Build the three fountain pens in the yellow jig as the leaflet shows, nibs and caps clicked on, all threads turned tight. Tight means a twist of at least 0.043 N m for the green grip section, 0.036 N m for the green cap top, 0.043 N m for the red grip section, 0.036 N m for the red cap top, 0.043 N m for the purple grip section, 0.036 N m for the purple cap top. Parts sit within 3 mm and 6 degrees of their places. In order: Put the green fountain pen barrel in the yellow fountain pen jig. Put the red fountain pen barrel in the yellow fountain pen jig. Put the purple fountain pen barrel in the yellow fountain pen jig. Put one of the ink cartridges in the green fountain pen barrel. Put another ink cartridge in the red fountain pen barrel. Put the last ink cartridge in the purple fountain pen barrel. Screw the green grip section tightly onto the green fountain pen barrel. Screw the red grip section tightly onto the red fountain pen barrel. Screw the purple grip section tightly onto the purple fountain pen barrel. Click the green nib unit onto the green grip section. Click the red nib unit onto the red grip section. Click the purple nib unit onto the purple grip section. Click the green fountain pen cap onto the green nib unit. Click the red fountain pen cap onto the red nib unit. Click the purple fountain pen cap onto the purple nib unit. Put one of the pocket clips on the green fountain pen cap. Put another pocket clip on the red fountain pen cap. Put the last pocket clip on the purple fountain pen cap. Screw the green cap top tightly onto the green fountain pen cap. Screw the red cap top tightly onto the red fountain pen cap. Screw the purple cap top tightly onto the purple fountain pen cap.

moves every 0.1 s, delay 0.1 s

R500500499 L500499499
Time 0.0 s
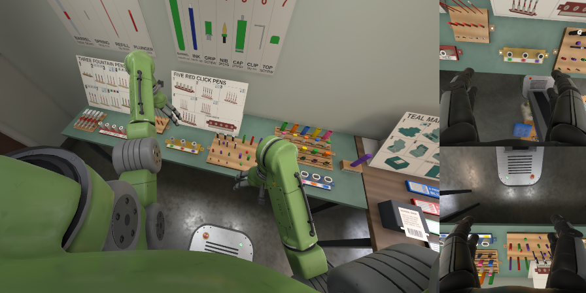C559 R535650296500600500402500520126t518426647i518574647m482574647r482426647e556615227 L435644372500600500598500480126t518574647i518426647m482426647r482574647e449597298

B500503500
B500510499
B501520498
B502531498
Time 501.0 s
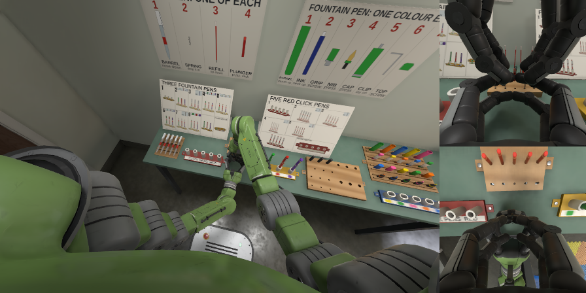C559 R522687347500600500598500480014t518484647i518514647m482514647r482486647e543625272 L523699353523500597597500477000t518510631i518495631m482494632r482506632e463647258

R500481498
R500488499
hold
hold
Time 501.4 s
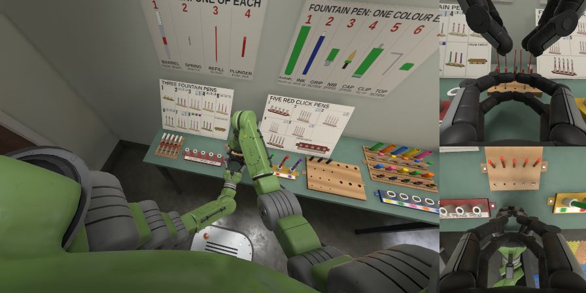C559 R522681347500600501598500480012t518486647i518514647m482514647r482486647e543624273 L523699353523500597597500477000t518510631i518495630m482494632r482506632e463647258

R500499499
hold
Rt500497501i500503501m500503501r500497501
Rt500483505i500517505m500517505r500483505
Rt500464505i500538505m500538505r500462505
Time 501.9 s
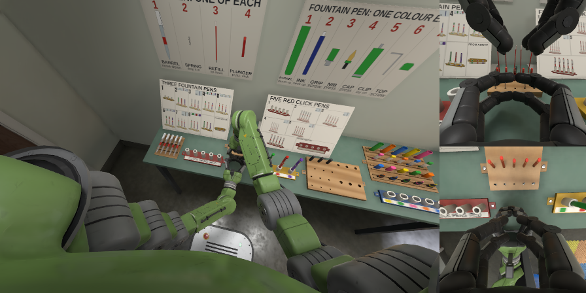C559 R522681347500600500598500480013t518485647i518515647m482515647r482486647e543624273 L523699353523500597597500477000t518510631i518495630m482494632r482506632e463647258

Rt500454500i500550499m500550499r500450499
Rt500460496i500542495m500542495r500458495
Rt500476494r500475494
hold
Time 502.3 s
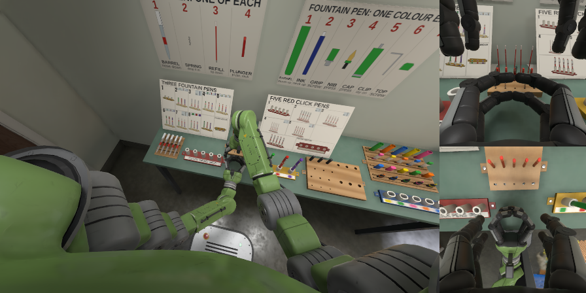C559 R522681347500600500598500480120t518432649i518568649m482568649r482432649e543624273 L523699353523500597597500477000t518510631i518495630m482494632r482506632e463647258

hold
Lm500505497r500495497
Lm500506496
hold
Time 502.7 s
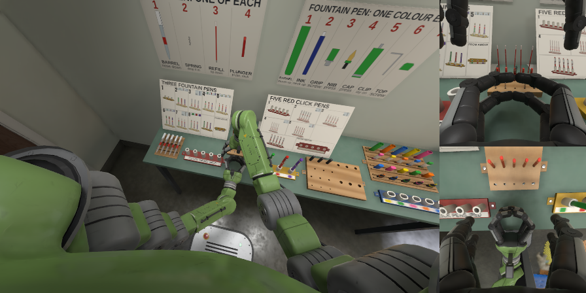C559 R522681347500600500598500480126t518426646i518573647m482573647r482426647e543624273 L523699353523500597597500477000t518510631i518495630m482494632r482506632e463647258

Rt500509501i500495500m500495500r500506500
Rt500514501i500489500m500489500r500511500
Rt500512500i500489499m500489499r500512499
Rt500507499i500490499m500490499r500511499
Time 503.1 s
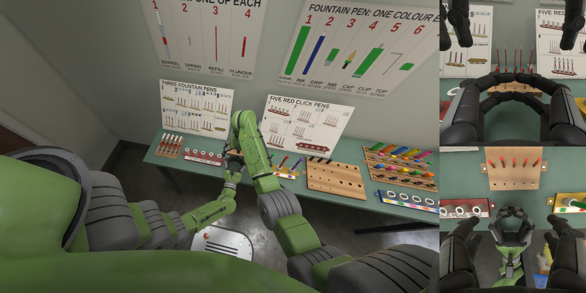C559 R522681347500600500598500480111t518437647i518565647m482565647r482435647e543624273 L523699353523500597597500477000t518510631i518495630m482494632r482506632e463647258

Rt500505500i500489500m500490500r500512500
Rt500504500i500488500m500488500r500513500
Rt500505500i500488500m500488500r500513499
Rt500506500i500488496m500489497r500512494
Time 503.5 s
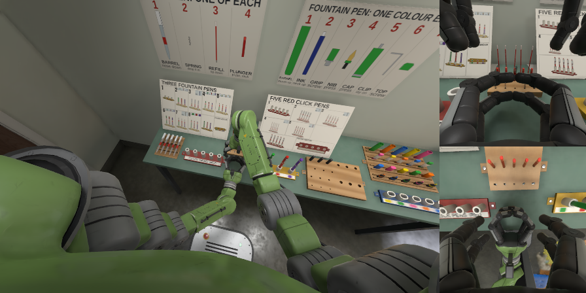C559 R522681347500600500598500480088t518445647i518549647m482549647r482453646e543624273 L523699353523500597597500477000t518510631i518495630m482494632r482506632e463647258

Rt500508500i500489492m500489492r500506497
Rt500509500i500494495m500494495r500505494
Rt500509496i500497496m500497495
Rt500509492m500499498
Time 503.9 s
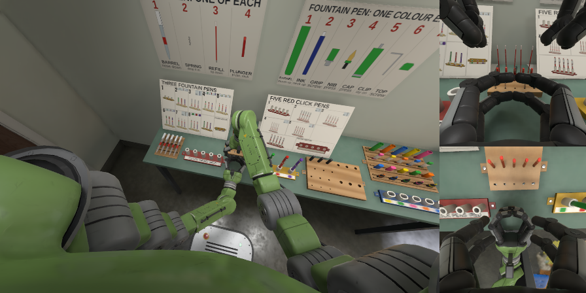C559 R522681347500600500598500480066t518456646i518538640m482539640r482462639e543624273 L523699353523500597597500477000t518510631i518495630m482494632r482506632e463647258

Rt500507500i500488496m500487496r500512497
Rt500499500i500500499m500500499r500499500
Rt500503495i500497493m500497493r500503493
Rt500510487i500495493m500495493r500506493
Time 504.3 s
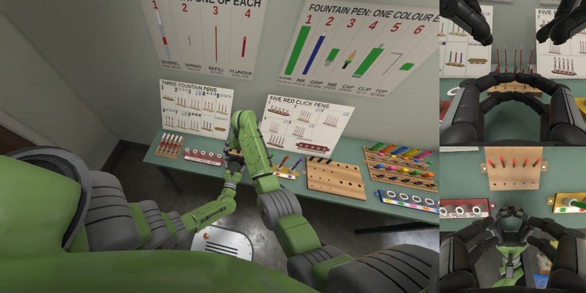C559 R522681347500600500598500480056t518461642i518533636m482534636r482466637e543624273 L523699353523500597597500477000t518510631i518495630m482494632r482506632e463647258

Rt500511489i500491494m500491494r500510494
Rt500508494i500491498m500490498r500510498
Rt500505498i500489499m500490499r500510499
Rt500504500i500489500m500489500r500511500
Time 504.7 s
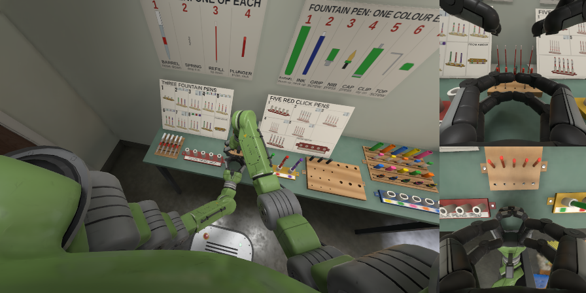C559 R522681347500600500598500480035t518473631i518524631m482524631r482476631e543624273 L523699353523500597597500477000t518510631i518495630m482494632r482506632e463647258

Rt500504500i500495500m500495500r500505500
Rt500507500i500495500m500495500r500505500
Rt500508500
Rt500504500i500498500
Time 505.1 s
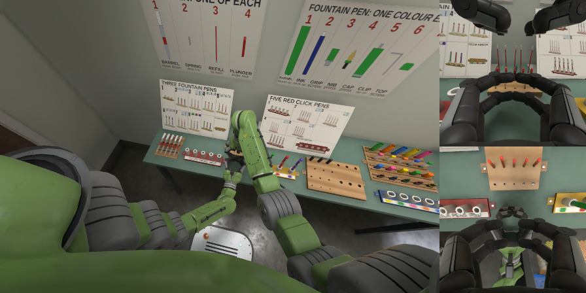C559 R522681347500600500598500480017t518481631i518515631m482515631r482485631e543624273 L523699353523500597597500477000t518510631i518495630m482494632r482506632e463647258

Rt500504500
Rt500502499i500495498m500495498r500505498
Rt500506496i500489494m500489494r500510494
Rt500501500i500499500m500499500r500501500
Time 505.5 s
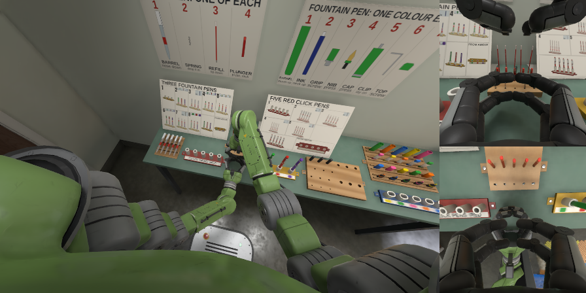C559 R522681347500600500598500480007t518486629i518509628m482510628r482490628e543624273 L523699353523500597597500477000t518510631i518495630m482494632r482506632e463647258

Ri500505502m500504502r500496502
Rt500499502r500494503
hold
Ri500501501
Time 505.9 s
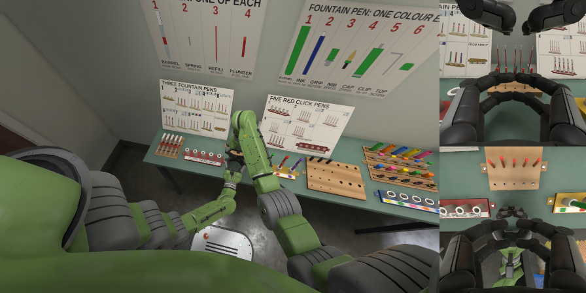C559 R522681347500600500598500480011t518486631i518513630m482513630r482487630e543624273 L523699353523500597597500477000t518510631i518495630m482494632r482506632e463647258

hold
R499502499
R499507498
R500512497
R500514497
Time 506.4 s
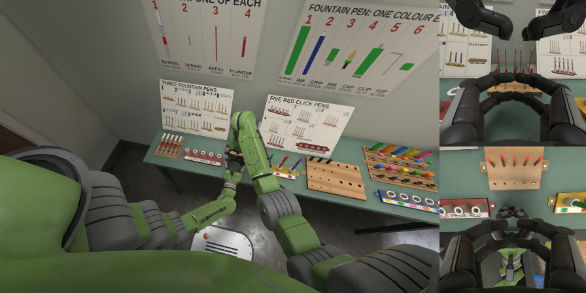C559 R522684347500600500598500480012t518486631i518514631m482513630r482486630e543625272 L523699353523500597597500477000t518510631i518495630m482494632r482506632e463647258

R499514498
R499512498
R500509498
hold
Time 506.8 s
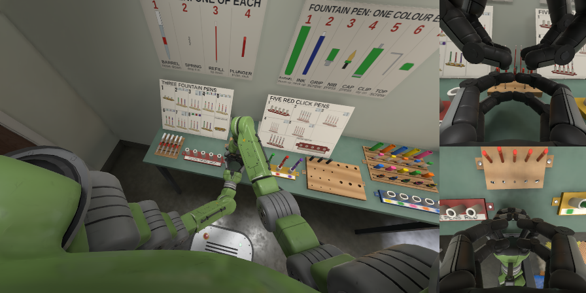C559 R522689346500600500598500480012t518486631i518514631m482513630r482486630e543626272 L523699353523500597597500477000t518510631i518495630m482494632r482506632e463647258

hold
hold
hold
R500501499
R500503499
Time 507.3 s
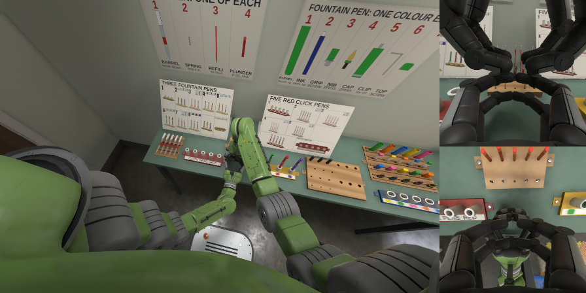C559 R522690346500600500598500480012t518486631i518514631m482513630r482486630e543627272 L523699353523500597597500477000t518510631i518495630m482494632r482506632e463647258

R500503499
R500503499 Li499503498r500494496
R500504499 Li499503498
R500504499 Li499503498r500494497
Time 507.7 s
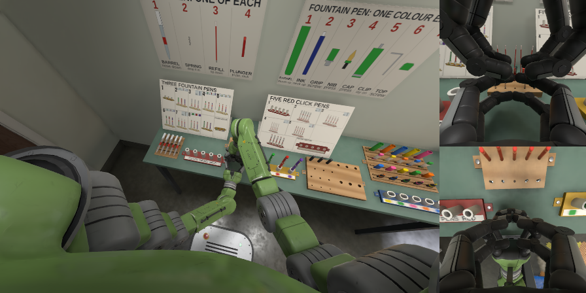C559 R522692346500600500598500480012t518486631i518514631m482513630r482486630e543627272 L523699353523500597597500477000t518510631i518495630m482494632r482506632e463647258

Li499503498
Li499503498
Li499503498
Li499503498
Lt500497498i499503498
R500499499 Li499504498
